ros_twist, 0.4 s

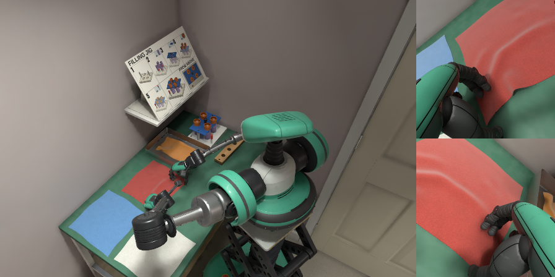R 453 172 17, -8 6 -100, 92 39 -5, 55, tips 15 11 124, 23 82 125, 6 80 125, -10 40 66, -21 39 60. L 375 341 17, -1 -12 -99, -95 -29 4, 54, tips 15 -12 124, 24 -82 125, 6 -79 125, -10 -40 66, -21 -39 60. Base. Camera -395 659 1273, 56 -44 -70, -61 -79 1

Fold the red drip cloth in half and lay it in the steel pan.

right_twist: {linear: {x: 0.008, y: 0.003, z: 0.024}, angular: {x: 0.00, y: 0.00, z: 0.00}}
right_gripper: {position: 0.054}
right_thumb: {thumb_x: 0.000, thumb_y: 0.000, thumb_z: 0.000}
right_index: {index_x: 0.000, index_y: 0.000, index_z: 0.000}
right_middle: {middle_x: 0.002, middle_y: 0.007, middle_z: 0.000}
right_ring: {ring_x: 0.000, ring_y: 0.000, ring_z: 0.000}
right_little: {little_x: 0.000, little_y: 0.000, little_z: 0.000}
left_twist: {linear: {x: 0.009, y: 0.004, z: 0.023}, angular: {x: 0.00, y: 0.00, z: 0.00}}
left_gripper: {position: 0.053}
left_thumb: {thumb_x: 0.000, thumb_y: 0.000, thumb_z: 0.000}
left_index: {index_x: 0.000, index_y: 0.000, index_z: 0.000}
left_middle: {middle_x: 0.000, middle_y: -0.007, middle_z: 0.003}
left_ring: {ring_x: 0.000, ring_y: 0.000, ring_z: 0.000}
left_little: {little_x: 0.000, little_y: 0.000, little_z: 0.000}
cmd_vel: {linear: {x: 0.000, y: 0.000}, angular: {z: 0.000}}
